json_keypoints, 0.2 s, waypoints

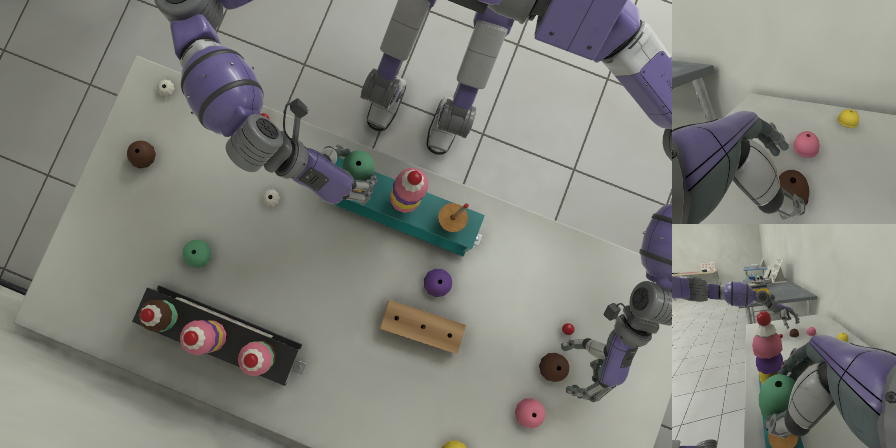R 431 -55 994, -49 29 -82, 50 86 0, 50, tips 15 14 124, 24 78 125, 6 79 125, -10 43 55. L 607 466 813, 28 -50 -82, -87 -50 0, 65, tips 15 -7 125, 24 -87 125, 6 -88 125, -10 -40 66. Base. Camera 695 16 2256, -12 -5 -99, -37 93 0
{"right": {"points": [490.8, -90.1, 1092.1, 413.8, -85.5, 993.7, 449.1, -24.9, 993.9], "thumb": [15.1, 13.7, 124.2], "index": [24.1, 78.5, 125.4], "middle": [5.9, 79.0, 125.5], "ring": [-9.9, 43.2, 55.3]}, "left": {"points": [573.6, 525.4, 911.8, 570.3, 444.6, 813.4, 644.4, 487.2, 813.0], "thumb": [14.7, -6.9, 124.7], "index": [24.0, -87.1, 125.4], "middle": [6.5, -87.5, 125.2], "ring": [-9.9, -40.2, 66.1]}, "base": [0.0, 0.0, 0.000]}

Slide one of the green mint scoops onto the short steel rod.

{"right": {"points": [490.3, -91.6, 1064.7, 416.9, -80.7, 966.4, 444.8, -32.7, 966.6], "thumb": [15.5, 25.7, 122.7], "index": [22.9, 72.5, 125.3], "middle": [5.9, 72.8, 124.3], "ring": [-9.9, 43.3, 55.2]}, "left": {"points": [573.6, 525.4, 911.8, 570.2, 444.5, 813.4, 644.5, 487.3, 812.9], "thumb": [14.7, -6.7, 124.7], "index": [24.0, -87.2, 125.4], "middle": [6.5, -87.7, 125.2], "ring": [-10.0, -40.3, 65.6]}, "base": [0.1, 0.1, 0.000]}
